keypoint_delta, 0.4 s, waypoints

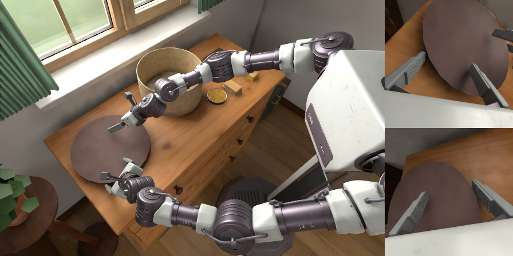R -268 808 545, -71 69 12, 40 26 88, 104. L -237 813 316, -53 70 48, 48 -22 85, 104. Camera 847, 5 84 55, 100 -6 0

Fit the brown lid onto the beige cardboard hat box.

R499483494501500498499502498 L500484506501500501500500502
